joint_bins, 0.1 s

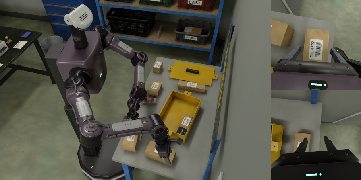R joints 94 64 -106 92 -66 -11 -60, 552 -388 151, 27 -10 -96, -5 -99 8, 58. L joints 57 -1 -90 85 -57 -24 -116, 318 -223 58, -5 -47 -88, -99 11 0, 104. Torso joints 801. Base. Camera 540 -978 1305, -15 67 -73, 99 14 -7

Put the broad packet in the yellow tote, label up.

128 128 128 128 128 128 128 134 128 128 128 127 128 129 128 181 128 128 128 128
